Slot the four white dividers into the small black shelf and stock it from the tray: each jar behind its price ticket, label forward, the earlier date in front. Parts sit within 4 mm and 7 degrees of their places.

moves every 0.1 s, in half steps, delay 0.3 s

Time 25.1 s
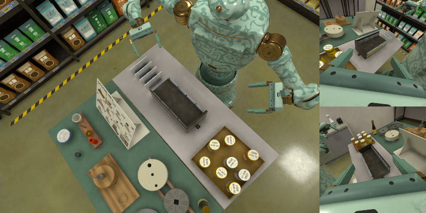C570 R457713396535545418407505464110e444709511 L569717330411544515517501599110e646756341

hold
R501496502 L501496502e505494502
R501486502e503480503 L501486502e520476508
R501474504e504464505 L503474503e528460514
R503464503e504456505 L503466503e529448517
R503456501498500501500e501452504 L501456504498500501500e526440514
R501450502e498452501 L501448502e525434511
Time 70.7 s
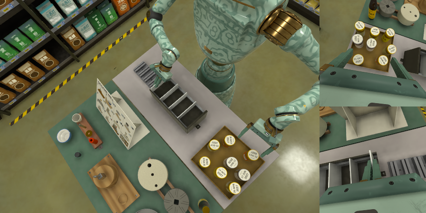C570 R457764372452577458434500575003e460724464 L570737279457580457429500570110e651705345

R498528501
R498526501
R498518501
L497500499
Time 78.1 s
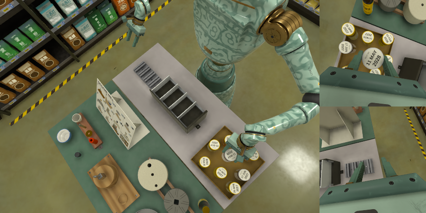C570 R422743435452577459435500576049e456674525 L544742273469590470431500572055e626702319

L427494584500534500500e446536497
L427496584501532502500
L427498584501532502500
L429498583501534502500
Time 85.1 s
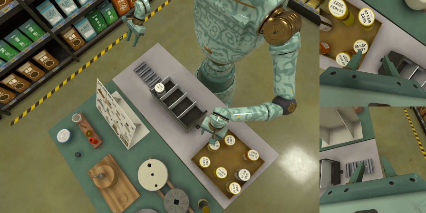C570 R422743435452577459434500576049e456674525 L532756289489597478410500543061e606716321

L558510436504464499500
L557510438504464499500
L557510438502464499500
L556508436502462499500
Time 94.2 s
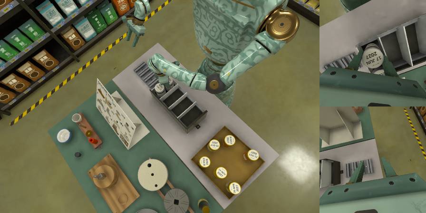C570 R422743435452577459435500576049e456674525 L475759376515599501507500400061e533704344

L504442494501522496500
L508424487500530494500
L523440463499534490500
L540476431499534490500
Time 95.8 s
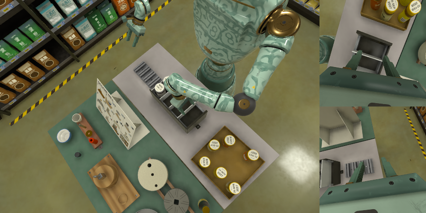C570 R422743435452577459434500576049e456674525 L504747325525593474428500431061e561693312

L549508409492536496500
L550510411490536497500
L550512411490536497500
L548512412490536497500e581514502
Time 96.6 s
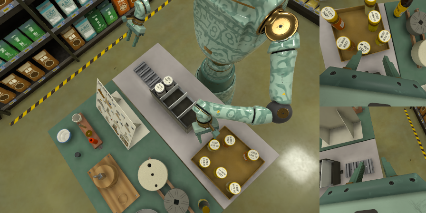C570 R422743435452577459434500576049e456674525 L528751282509587451402500482061e596699309

L546520412490538501500
L547522414491536503500
L547522414492536503500
L547522414493536504500
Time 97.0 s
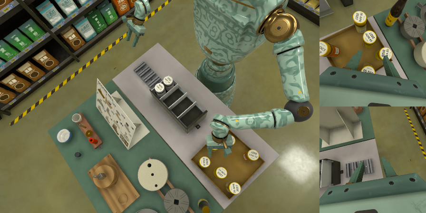C570 R422743435452577459434500576049e456674525 L537755265496583445400500507061e611694309

L542520420493534504500
L539520430493530504500
L531516443493524504500
L523510456495518504500
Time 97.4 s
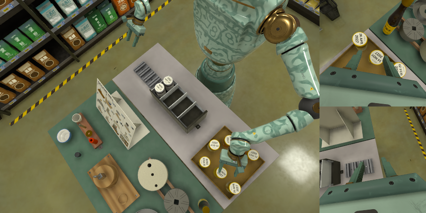C570 R422743435452577459434500576049e456674525 L548760246480580443406500533061e619690310

L512506475497510503500
L505502490
L500500500501500502500
hold
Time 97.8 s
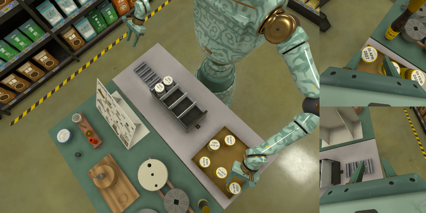C570 R422743435452577459435500576049e456674525 L554763234469577444413500549061e619690310

hold
L497510492500500500505
L495522485499500498500
L494532487
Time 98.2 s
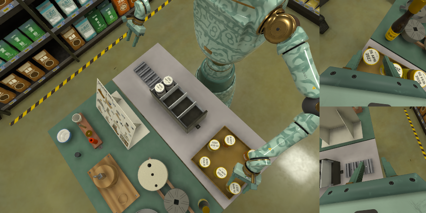C570 R422743435452577459435500576049e456674525 L554763234468576444413500549061e619690310

L496536493
L499532498
L502524499
L503512501
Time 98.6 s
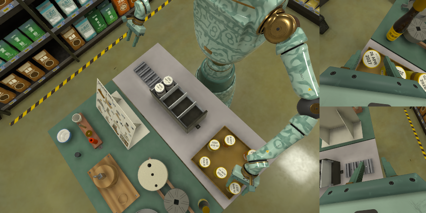C570 R422743435452578459435500576049e456674525 L553769231468576444413500550066e614694310

L501504502
hold
hold
L500498500500500500482
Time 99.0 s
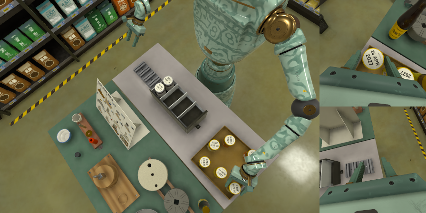C570 R422743435452577459435500576049e456674525 L553773231468576444413500549066e612696310

hold
hold
hold
L500496500
L500480500501498502492
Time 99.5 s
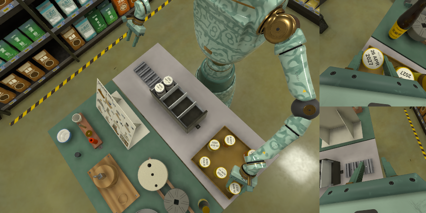C570 R422743435452577459435500576049e456674525 L553773231468576444413500549055e612696310

L500456500501494502500
L500424500500492500500
L501402502500490500500
L499390503498488501500
L493392511498488501500
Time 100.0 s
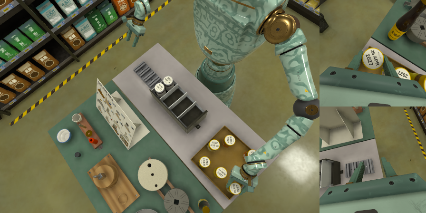C570 R422743435452578459435500576049e456674525 L553767231470577443412500547055e616692310

L479410539499488503500
L466436567499488503500
L455464585500488500500
L451482593500488500500
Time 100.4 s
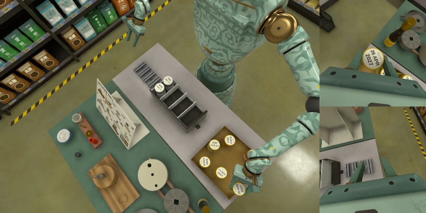C570 R422743435452577459435500576049e456674525 L552745233475577441408500539055e622683309

L448494596498488501500
L449500598500488500500
L451498599501488502500
L449498600501488502500
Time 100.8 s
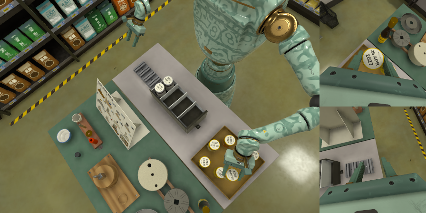C570 R422743435452578459435500576049e456674525 L543739252481577438405500530055e620684309

L449500598500488500500e441534495
L449500598500488500500
L449498598500488500500
L449498598500488500500
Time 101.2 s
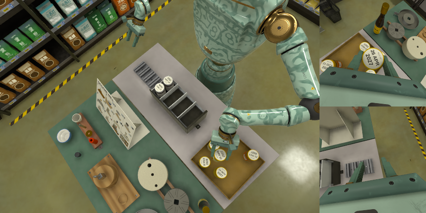C570 R422743435452577459435500576049e456674525 L532740273487577437402500521055e610692308

L447498598498488501500
L449500600498488501500
L448500600501490502500e400520517
L448498600501490502500e390478506
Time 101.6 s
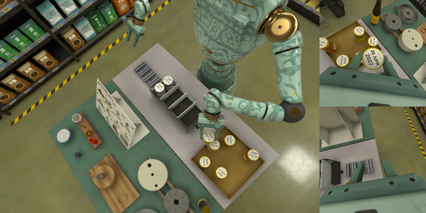C570 R422743435452578459435500576049e456674525 L521740294493577436401500511055e592701309

L448498600500488500500e376438502
L449498600500488500500e367416512
L453498598500488500500e366410529
L453498596500486500500e371414548
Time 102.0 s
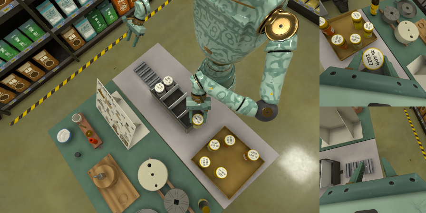C570 R422743435452577459435500576049e456674525 L510741315498577436400500503055e568698312

L453498596500486500500e380422569
L453498596500488500500e396442580
L456496589500490500500
L461496579500492500500
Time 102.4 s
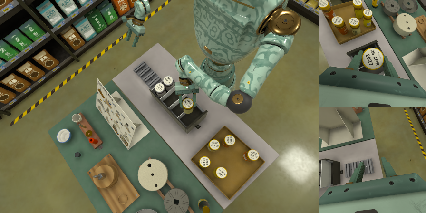C570 R422743435452578459435500576049e456674525 L499741336505577436400500493055e540680322

L470496561501494502500
L479498545501494502500
L491498524
L498496507
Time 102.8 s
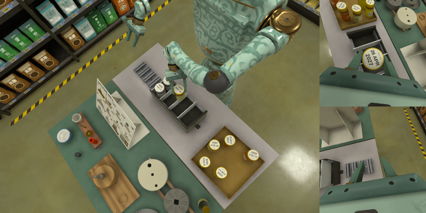C570 R422743435452578459435500576049e456674525 L489741355510577436401500485055e526675338

hold
hold
L503516501
L504538501498502501500
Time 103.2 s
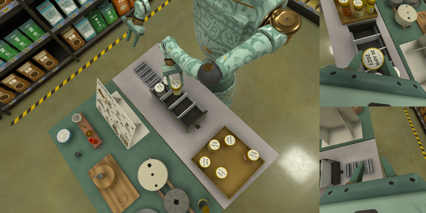C570 R422743435452577459435500576049e456674525 L487742359511577437401500483055e524675340

L506552498e506552506
L504554501
L503550501
L501540502
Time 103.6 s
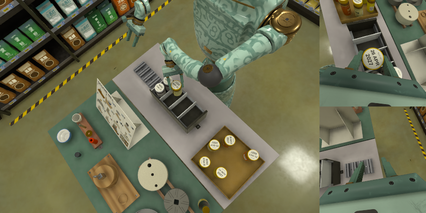C570 R422743435452578459435500576049e456674525 L488748359510576436401499484055e525682341

L501524502
L501512502
hold
L503502501
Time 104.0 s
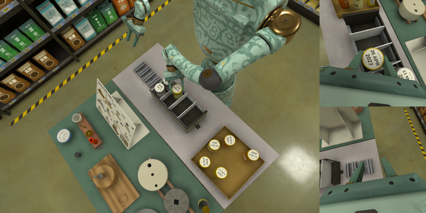C570 R422743435452578459435500576049e456674525 L488758359510576436401500484055e526690343

hold
hold
L500498500
hold
hold
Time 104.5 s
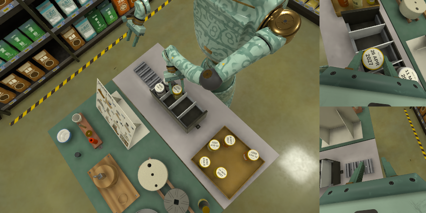C570 R422743435452578459435500576049e456674525 L488759359510576436401499484055e526691343

hold
L501496502
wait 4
L502500499500500500510
L502500499500500500506
hold
hold
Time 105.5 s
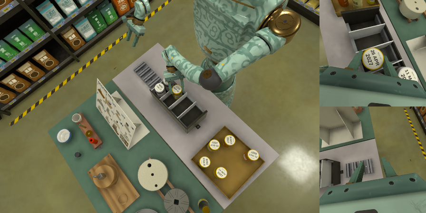C570 R422743435452577459435500576049e456674525 L488759359510576436401499484056e526691343

L500490500
L502472499499502498500
L503448497
L504426494498502501500
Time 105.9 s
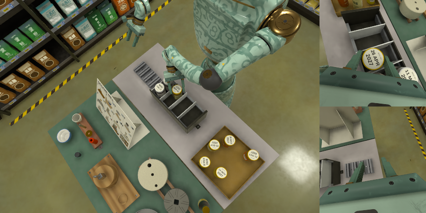C570 R422743435452577459435500576049e456674525 L488759359510576436401500484061e526690343

L515434476498504501500
L536466443499504498500e533472442
L551494421499504498500e553498427
L556506415497504499500e563508426
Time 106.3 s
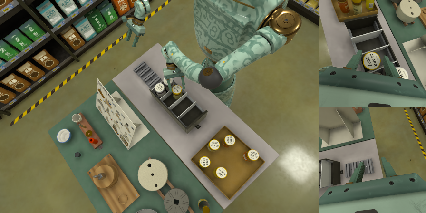C570 R422743435452577459435500576049e456674525 L489746358508576435401499486061e526678338

L554510416
L554510416497502499500
L554510416498504501500
L554512418500504500500e591522446
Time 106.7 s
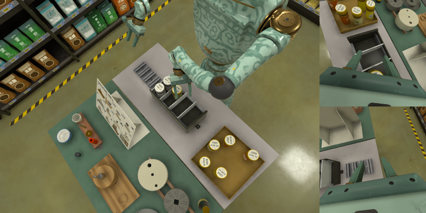C570 R422743435452578459434500576049e456674525 L499745341507575435401500489061e539679322

L554516418499504498500e595526455
L553520419497504499500
L551522421498504501500
L551524419498504501500
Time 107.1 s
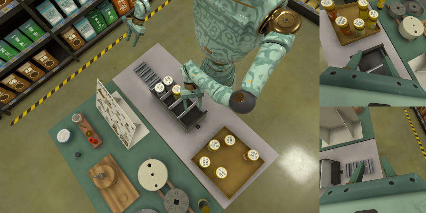C570 R422743435452577459434500576049e456674525 L511748323505575434400500492061e560683310

L551528421498504501500
L552532423498504501500
L547530427498504501500
L539528436498504501500
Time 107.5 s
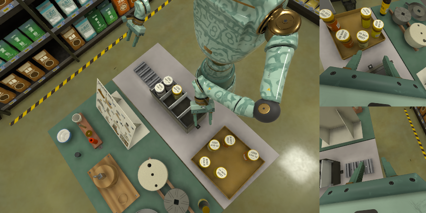C570 R422743435452577459434500576049e456674525 L523753305503574433400500495061e580686305

L533524449498504501500
L527518461
L518510477
hold
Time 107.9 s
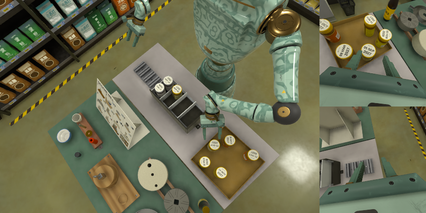C570 R422743435452577459434500576049e456674525 L532760289501573432400500498061e592686304

hold
hold
L500500500
L499502498500500500505
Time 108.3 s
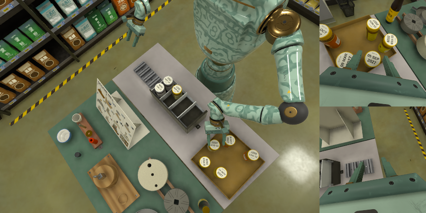C570 R422743435452577459435500576049e456674525 L535762285501573432400500499061e595686304

L496512493
L494522489
L495534491
L499538496
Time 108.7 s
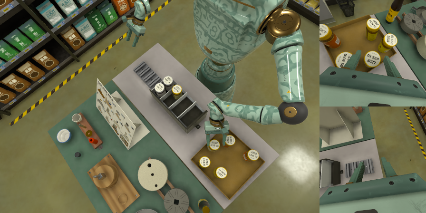C570 R422743435452577459435500576049e456674525 L535763284501573432400500499066e594686304

L500534500
L501526502
L500514500
hold
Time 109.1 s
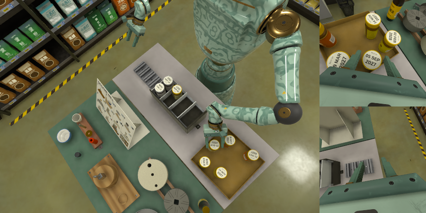C570 R422743435452577459435500576049e456674525 L534771283501573432400500499066e592690305

hold
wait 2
L500498500500500500482
hold
L503500501
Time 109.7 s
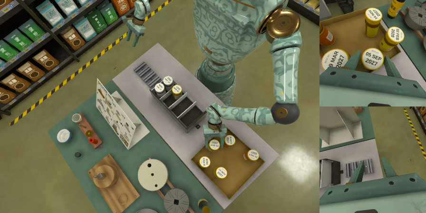C570 R422743435452577459435500576049e456674525 L534773283501573432400500499066e591691305

Le497494497
L501496502
L500482500502504499492
L499460498500506500500
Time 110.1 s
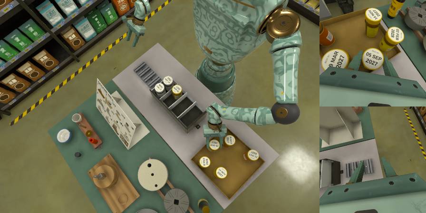C570 R422743435452577459435500576049e456674525 L534773283501573432400500499055e591691305

L497432503498510501500
L491408510498514501500
L482400517500518500500
L473402526500520500500
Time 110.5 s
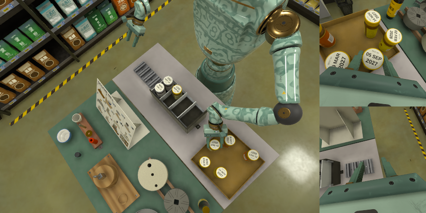C570 R422743435452577459435500576049e456674525 L534767283499574432400500502055e594686304

L455416543498518501500
L442436560498518501500e460482495
L432458572499520503500e436492499
L427478578499520503500e423502503
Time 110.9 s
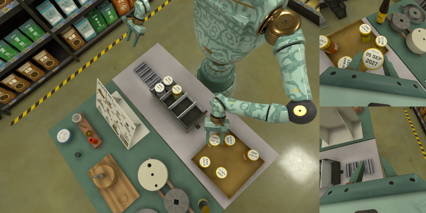C570 R422743435452577459435500576049e456674525 L530747288490574433401501516055e598679302

L425492578500520500500e416508508
L426498580500520500500e414514515
L428500581500520500500e417512518
L428500581501520502500e417510524
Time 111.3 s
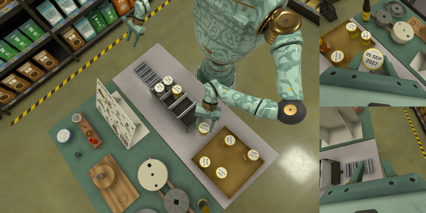C570 R422743435452578459435500576049e456674525 L515740304480573435405500530055e582678303

L426498580501518502500
L426498580500520500500
L428500581500520500500
L430500581501520502500
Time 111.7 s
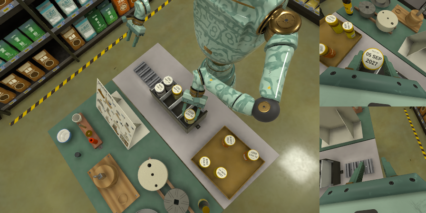C570 R422743435452578459435500576049e456674525 L498741321470573439410500544055e563681308

L436498573501518502500
L445498563500516500500
L457498548500512500500
L470498536501508502500
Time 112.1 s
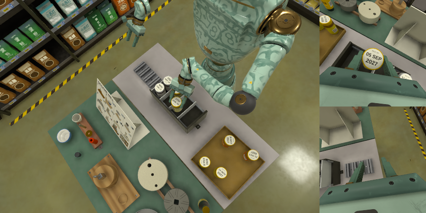C570 R422743435452578459435500576049e456674525 L482741339462574444417500556055e547684317

L485496518
hold
L502496499
hold
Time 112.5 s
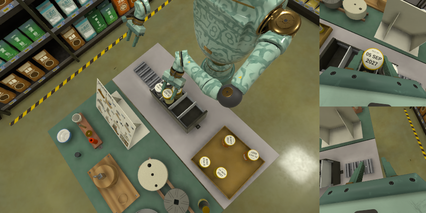C570 R422743435452578459435500576049e456674525 L473742348458574447422500562055e541685323

L503500501
L505516502498500501500
L510534503
L508548504498500501500
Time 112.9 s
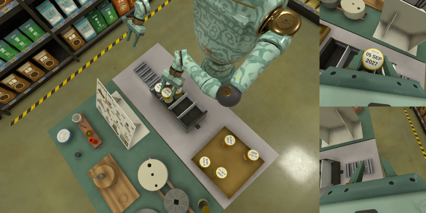C570 R422743435452578459435500576049e456674525 L473742348457574447422500563055e541685323

L505554502
L503550501
L503540501
L503524501
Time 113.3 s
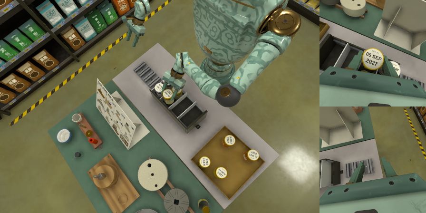C570 R422743435452578459435500576049e456674525 L474751349457573446422500562055e541691325

L503512501
L503504501
hold
L502504499
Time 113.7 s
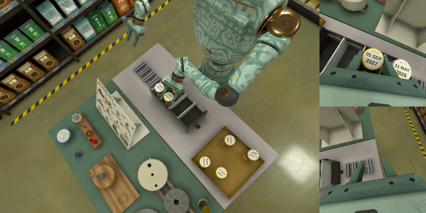C570 R422743435452577459435500576049e456674525 L474759349457573446422500562055e542695326

hold
L500498500
hold
hold
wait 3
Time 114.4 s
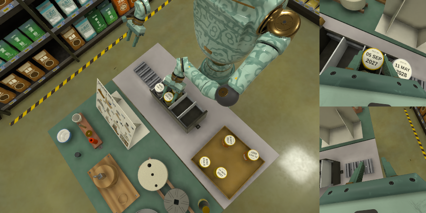C570 R422743435452577459435500576049e456674525 L474759349457573446422500562055e542695326

hold
hold
L501496502500500500510
L500498500500500500506
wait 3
L502490499
